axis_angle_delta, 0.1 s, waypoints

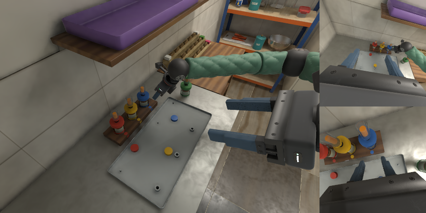R 950 -291 147, 48 1 -88, 0 -100 -1, 47. L 604 6 487, 88 -3 -47, -4 -100 1, 75. Base. Camera 599 232 725, 37 -57 -73, -84 -54 -1

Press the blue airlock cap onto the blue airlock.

right position: -8.1 -0.4 -6.0; rotation: -0.05 1.00 0.00 3.9; gripper: 5.6
left position: 0.0 0.1 0.0
base: 0.0 0.0 -0.1
